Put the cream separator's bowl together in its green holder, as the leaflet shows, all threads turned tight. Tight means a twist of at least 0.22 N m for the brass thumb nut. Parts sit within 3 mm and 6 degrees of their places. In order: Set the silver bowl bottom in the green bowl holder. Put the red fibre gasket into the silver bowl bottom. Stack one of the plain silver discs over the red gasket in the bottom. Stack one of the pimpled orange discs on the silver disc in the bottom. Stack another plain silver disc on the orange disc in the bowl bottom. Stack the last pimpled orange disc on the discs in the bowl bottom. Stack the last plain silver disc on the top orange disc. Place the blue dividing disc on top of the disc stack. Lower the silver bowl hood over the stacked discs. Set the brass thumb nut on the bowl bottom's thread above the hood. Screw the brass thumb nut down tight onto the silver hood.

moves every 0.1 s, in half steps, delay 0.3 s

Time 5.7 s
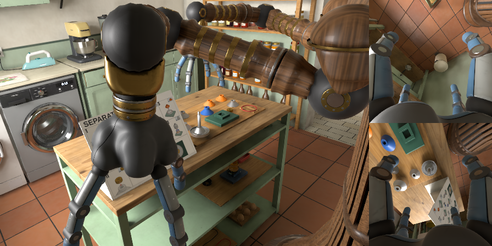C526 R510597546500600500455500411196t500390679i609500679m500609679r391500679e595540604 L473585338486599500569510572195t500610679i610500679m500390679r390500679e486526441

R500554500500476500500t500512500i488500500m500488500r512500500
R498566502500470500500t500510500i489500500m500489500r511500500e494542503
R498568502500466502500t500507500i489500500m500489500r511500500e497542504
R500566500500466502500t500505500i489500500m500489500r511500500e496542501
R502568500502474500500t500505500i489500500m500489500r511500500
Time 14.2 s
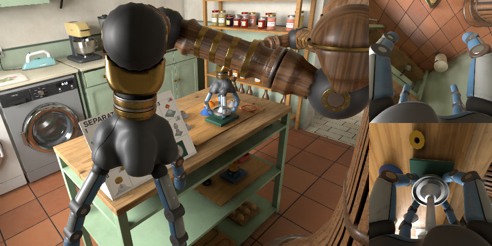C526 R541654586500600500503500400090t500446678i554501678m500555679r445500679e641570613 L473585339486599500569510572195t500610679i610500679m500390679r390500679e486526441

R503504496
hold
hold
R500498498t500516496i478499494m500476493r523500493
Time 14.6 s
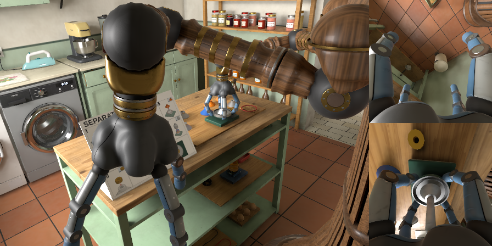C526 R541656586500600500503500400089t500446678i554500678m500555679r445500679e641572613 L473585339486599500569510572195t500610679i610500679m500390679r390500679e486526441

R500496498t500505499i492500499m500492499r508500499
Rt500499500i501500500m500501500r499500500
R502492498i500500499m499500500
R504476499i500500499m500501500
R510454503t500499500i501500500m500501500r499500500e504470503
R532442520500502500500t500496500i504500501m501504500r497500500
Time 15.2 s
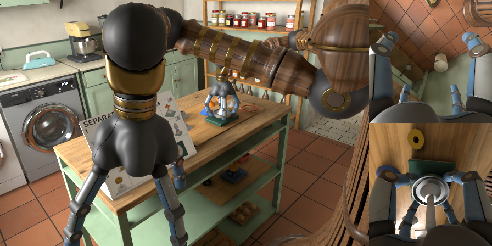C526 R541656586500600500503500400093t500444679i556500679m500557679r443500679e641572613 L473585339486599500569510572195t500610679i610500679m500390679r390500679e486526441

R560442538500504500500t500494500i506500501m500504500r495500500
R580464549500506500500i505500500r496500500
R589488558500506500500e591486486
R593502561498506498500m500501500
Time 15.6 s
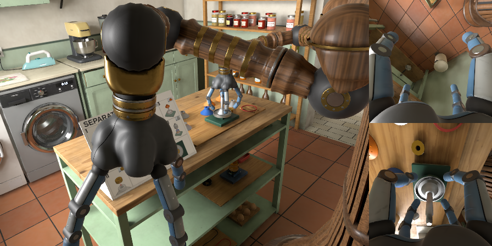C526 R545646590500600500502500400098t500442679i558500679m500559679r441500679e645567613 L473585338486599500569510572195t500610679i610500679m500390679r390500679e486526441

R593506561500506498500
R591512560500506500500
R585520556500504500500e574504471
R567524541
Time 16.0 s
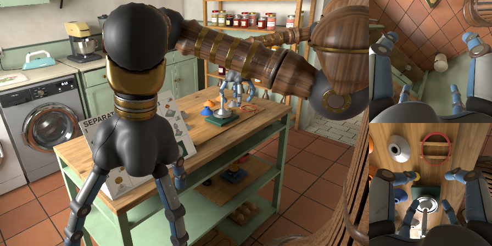C526 R565644602500600500497500400103t500438679i562500679m500561679r438500679e666563610 L473585339486599500569510572195t500610679i610500679m500390679r390500679e486527441

R547522526502502498500
R522514513
hold
hold
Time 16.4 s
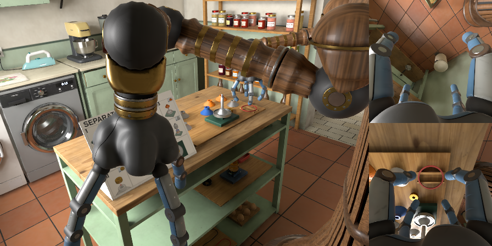C526 R582649613499600499495499400104t500438679i562500679m500562679r438500679e684565603 L473585339486599500569510572195t500610679i610500679m500390679r390500679e486526441

hold
R501512496
R501530496
R499542496
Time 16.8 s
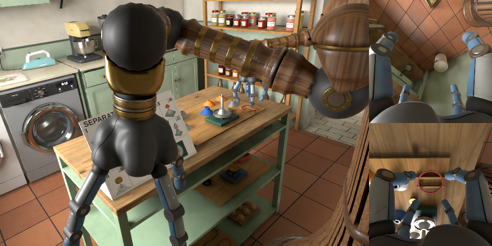C526 R583650614500600500494500400104t500438679i562500679m500562679r438500679e686565602 L473585339486599500569510572195t500610679i610500679m500390679r390500679e486526441

R499546496t500503500i497500500m500497500r503500500
R499538496t500508500i492500500m500491500r508500500
R501524496t500512500i488500500m500488500r512500500
R501512496t500512500i488500500m500487500r512500500
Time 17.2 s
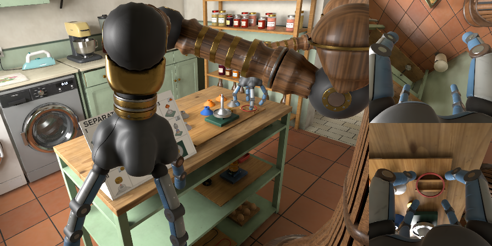C526 R583658614500600500494500400104t500438679i562500679m500562679r438500679e685569602 L473585339486599500569510572195t500610679i610500679m500390679r390500679e486526441

Rt500503500i497500500m500498500r503500500
R500500500500500500500t500502499i496500499m500494498r504500499
R500500500t500505498i492500497m500490497r508500497
hold
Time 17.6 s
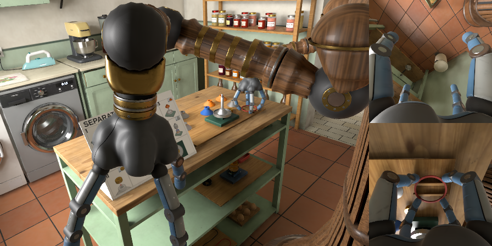C526 R583662614500600500494500400085t500448679i552500679m500553680r447500679e685573602 L473585339486599500569510572195t500610679i610500679m500390679r390500679e486526441

Ri493500498
R502494498e491490505
R499478496
R493456491
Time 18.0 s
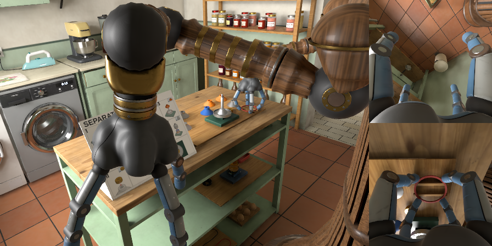C526 R582663614500600500494500400084t500448679i552500678m500552679r448500678e685573602 L473585339486599500569510572195t500610679i610500679m500390679r390500679e486526441

R476432481
R458418468
R443420458e446462525
R436426453e432460527
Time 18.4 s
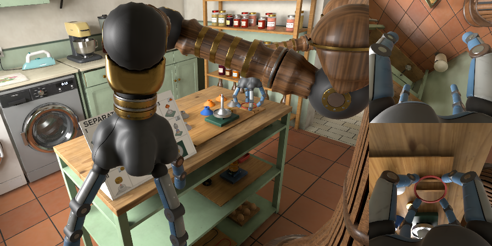C526 R581656613500600500494500400084t500448679i552500678m500552679r448500678e684570603 L473585339486599500569510572195t500610679i610500679m500390679r390500679e486526441

R432430453e426464527
R432430451e422466522
R432428451e421466520
R432432451e417468517
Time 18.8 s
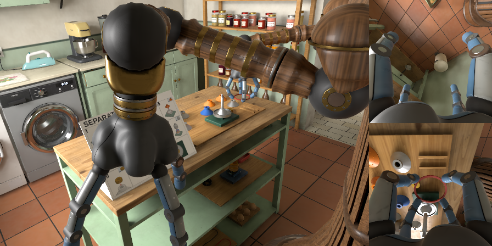C526 R568639605500600500494500400084t500448679i552500678m500552679r448500678e674561607 L473585339486599500569510572195t500610679i610500679m500390679r390500679e486526441

R428444446e409474514
R426466446e408478510
R439516456m499492498e422512508
R460566470e443540505
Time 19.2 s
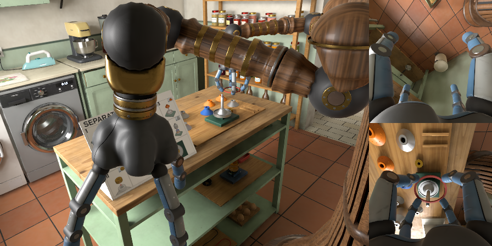C526 R553625594500600500494500400084t500448679i552500678m500552679r448500678e658554612 L473585339486599500569510572195t500610679i610500679m500390679r390500679e486526441

R482596485e471556504
R497600494e488562500 Le499502506
R502578498
R504558499
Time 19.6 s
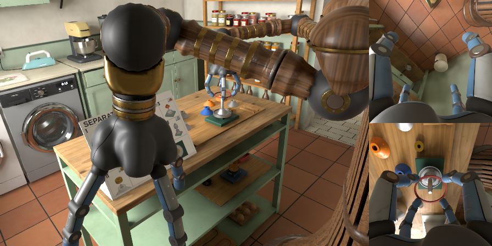C526 R541632586501600500494500400084t500448679i552500678m500552679r448500678e642554614 L473586338486599500569510572195t500610679i610500679m500390679r390500679e486527441

R502528498
hold
hold
R502498498
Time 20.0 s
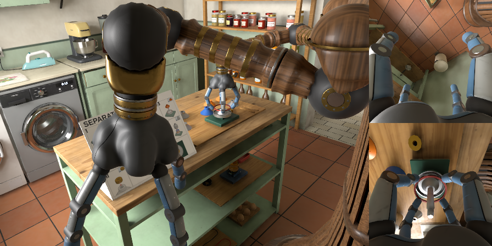C526 R541648586501600500494500400084t500448679i552500678m500552679r448500678e640565614 L473585339486599500569510572195t500610679i610500679m500390679r390500679e486526441

R502500498
R502506498
R500512498
R500514498
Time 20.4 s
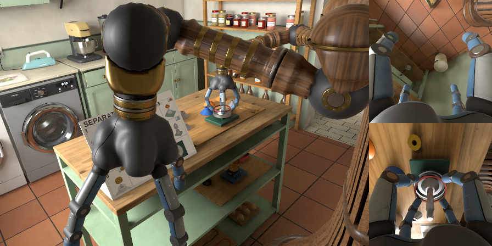C526 R541648586500600500494500400084t500448679i552500678m500552679r448500678e641566614 L473585338486599500569510572195t500610679i610500679m500390679r390500679e486526441

R500512498
R502506498
Rt500504499i495500499m499494499r505500499
Rt500501500i498500500m500498500r502500500
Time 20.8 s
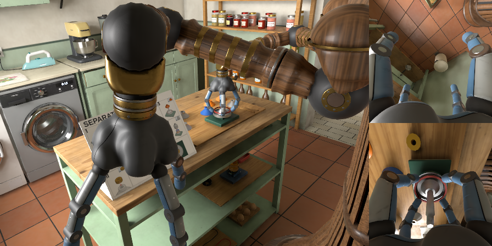C526 R541651586500600500494500400084t500448679i552500678m500552679r448500678e641567614 L473585339486599500569510572195t500610679i610500679m500390679r390500679e486526441

R500496498t500499500i501500500m500501500r499500500
Rt500499500i501500500m500501500r499500500
R500496498t500498500i502500500m500502500r498500500
Rt500497500i503500500m500502500r498500500
Rt500494500i506500500m500506500r495500500
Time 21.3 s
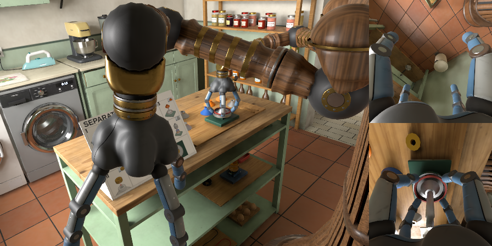C526 R541651586500600500494500400086t500447679i553500679m500553679r447500679e641568614 L473585338486599500569510572195t500610679i610500679m500390679r390500679e486526441

R502498498r495500500
hold
R502494498t500504500i497500500m500496500r504500500
R500478498t500510500i490500500m500489500r510500500
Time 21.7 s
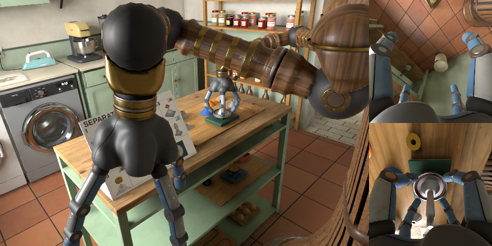C526 R541651586500600500494500400092t500444679i556500679m500556679r444500679e641568614 L473585339486599500569510572195t500610679i610500679m500390679r390500679e486526441

R500458498t500512500i488500500m500487500r512500500e492476501
R500430498t500512500i488500500m500487500r512500500e496458503
R500408498t500512500i488500500m500487500r512500500e496448501 Le501504504
R499398496t500512500i488500500m500487500r512500500e494446499 Le499500504
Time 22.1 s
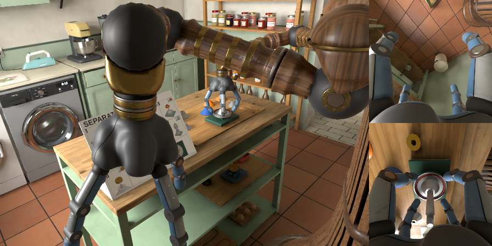C526 R541649586500600500494500400091t500445679i556500679m500555679r445500679e641567614 L473585339486599500569510572195t500610679i610500679m500390679r390500679e486526441

R493400495t500512500i488500500m500488500r512500500e482444498
R464436483t500505500i495500500m500494500r505500500e454470500
R431472473t500504500i495500500m500496500r506500500e416486497
R416510467t500503499i496500499m500495498r504500499
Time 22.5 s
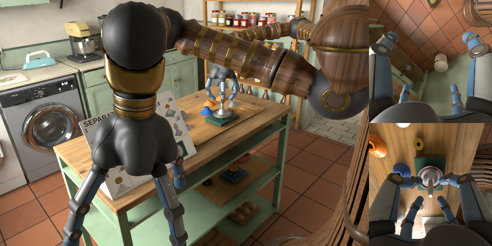C526 R540631586500600500494500400060t500460679i541500679m500540679r459500679e641556614 L473585339486599500569510572195t500610679i610500679m500390679r390500679e486526441

R414536464t500506498i492500497m500491497r508500497
R414540464t500501499i499500499m500498499r502500499
R418544465t500499501i500500501m500502501r499500501
R418546467e408526480
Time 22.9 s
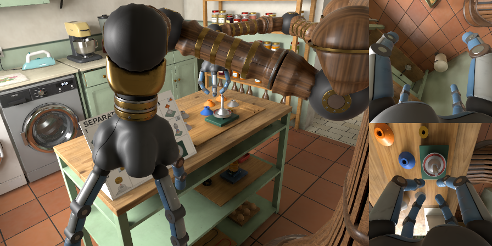C526 R528624581501600500494500400045t500468679i534500679m500532679r467500679e627552613 L473586338486599500569510572195t500610679i610500679m500390679r390500679e486527441

R416546465t500499501e411522474
R418548467
R423550470
R443540476
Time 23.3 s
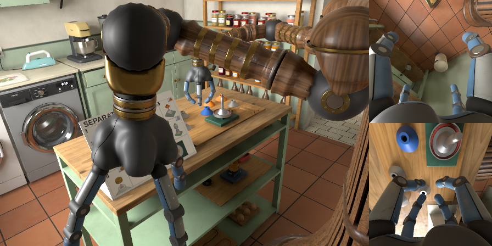C526 R509634574501600499494499400043t500468679i532500679m500530679r469500679e606558610 L473585338486599500569510572195t500610679i610500679m500390679r390500679e486526441

R464528483
R483514492
hold
hold
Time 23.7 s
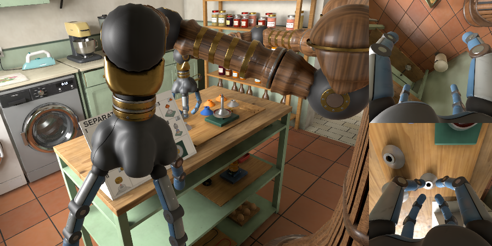C526 R492644568501600499494500400043t500468679i532500679m500531679r468500679e590564604 L472585338486599500569510572195t500610679i610500679m500390679r390500679e486526441

hold
hold
hold
R502516500
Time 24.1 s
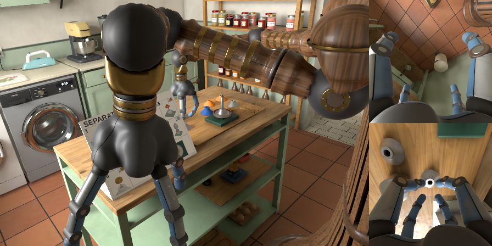C526 R490646567501600500494500400043t500468679i532500679m500531679r468500679e588565602 L473585338486599500569510572195t500610679i610500679m500390679r390500679e486526441

R502532500
R502544500e495520495
R502546500t500503500i497500500m500497500r503500500
R502536500t500506500i494500500m500495500r505500500
R504526499r506500500
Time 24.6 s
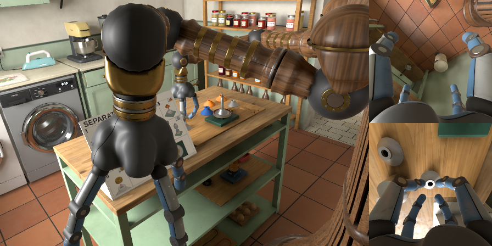C526 R490649567500600500494500400043t500468679i532500679m500531679r468500679e588568602 L473585338486599500569510572195t500610679i610500679m500390679r390500679e486526441

R502512498t500506500i494500500m500495500r506500500
R502502498t500506500i494500500m500495500r506500500
Rt500506500i494500500m500495500r501500500
Rt500500499i499500499m500494499r500500499
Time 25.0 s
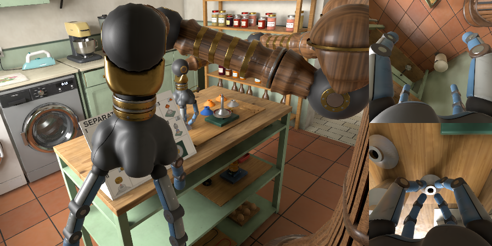C526 R490658567500600500494500400035t500473679i528500679m500528679r472500679e587571602 L473585338486599500569510572195t500610679i610500679m500390679r390500679e486526441

Rt500504497i493500496m501494497r507500496
Rt500506496i491500495m501492495r510500496
R502498500
R504482501r508500497
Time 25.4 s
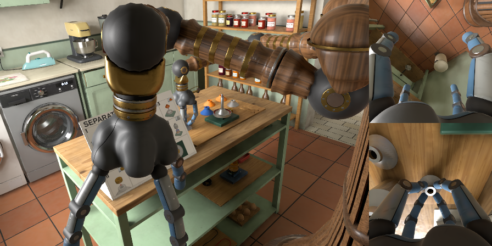C526 R490659567500600500494500400029t500476680i524500680m499524680r475500679e587572602 L473585338486599500569510572195t500610679i610500679m500390679r390500679e486526441

R508464501
R523440507502502500500t500506497i491500496m499493497r508499496
R539424513t500507497i490500495m499492496r509499495e532456518
R554420519500504500500t500508497i489500495m499491496r511499495e544454522
R564426523498504500500t500509496i488500494m500489495r512499494e555460523 Le501504506
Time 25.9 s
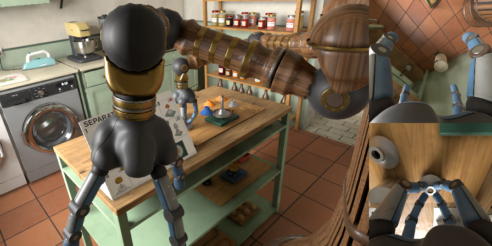C526 R490655567500600500494500400025t500477679i523500679m500522678r477501679e588570602 L473585338486599500569510572195t500610679i610500679m500390679r390500679e486526441

R567430525498504500500i487499493m500488494e561466524
R569430525498504498500t500510495i486499493m500487493r514500493e562464520 Le501502504
R571434526498504498500e562464516
R573436526500504498500
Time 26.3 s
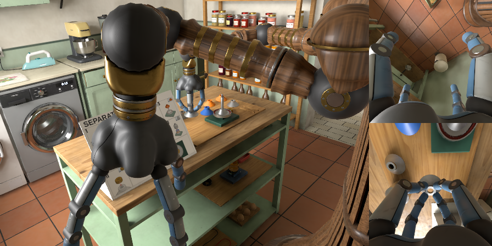C526 R501639571499600501492501400025t500478679i523501679m500522678r478500678e599560608 L473585338486599500569510572195t500610679i610500679m500390679r390500679e486526441

R577442528500504498500
R583454529498504498500
R589474530498504498500e586490509
R585488531i486500493m498487493e582490505
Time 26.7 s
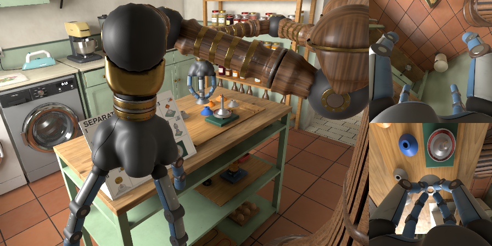C526 R516625577499600501489501401024t500478679i522500678m501522678r478501678e615552612 L473585338486599500569510572195t500610679i610500679m500390679r390500679e486526441

R567500525
R547508514
R524506505
hold
